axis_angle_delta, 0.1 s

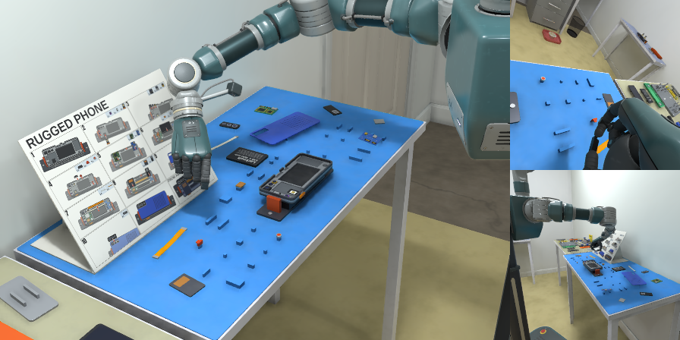R 561 -118 82, 0 7 -100, -22 97 7, 11, tips 18 29 106, 18 64 108, 6 45 63, -10 43 56, -22 42 51. Base. Camera 366 1053 799, 6 -86 -50, -100 -5 -3

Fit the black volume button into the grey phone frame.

position: 0.0 0.0 0.0; gripper: 0.0; thumb: 0.0 0.4 -0.2; index: 0.1 -0.6 -0.3; middle: 0.0 -0.1 0.0; ring: 0.0 0.0 0.0; little: 0.0 0.0 0.0
base: -1.6 -4.5 0.0
